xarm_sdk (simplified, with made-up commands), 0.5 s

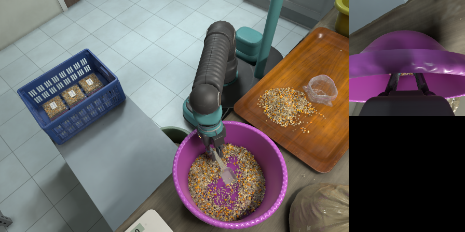R 612 389 828, 7 25 -97, -93 36 3, 11. Camera 904 594 1613, -33 -43 -84, -69 72 -10
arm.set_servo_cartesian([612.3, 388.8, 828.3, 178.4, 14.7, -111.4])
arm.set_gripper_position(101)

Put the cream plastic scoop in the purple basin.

arm.set_servo_cartesian([612.2, 388.4, 829.7, 178.4, 14.7, -111.4])
arm.set_gripper_position(235)
